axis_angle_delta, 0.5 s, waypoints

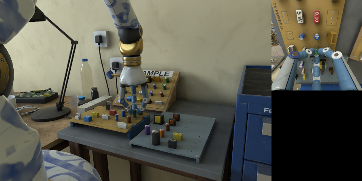R 547 87 47, 1 0 -100, 87 -49 1, 11, tips 0 -14 146, 11 6 147, -12 7 146. Base. Camera -13 -245 277, 84 49 -24, 49 -87 -5

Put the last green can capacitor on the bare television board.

position: 0.0 0.0 -0.5; gripper: 0.0; thumb: 0.0 0.9 -0.5; index: -1.0 -0.7 -0.6; middle: 1.1 -0.6 -0.6
base: 0.0 0.0 0.0
